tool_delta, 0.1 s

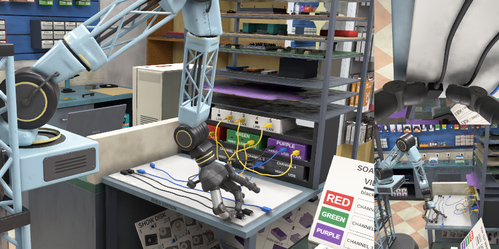R 167 562 1254, 52 84 -16, 46 -12 88, 21, tips 0 -23 158, 30 124 157, 0 21 160, -30 124 157. Base. Camera 579, 1 23 97, 100 -3 0

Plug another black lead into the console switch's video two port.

R500500501500500500491t500505500i500499501m500496500r500499501 B500500500
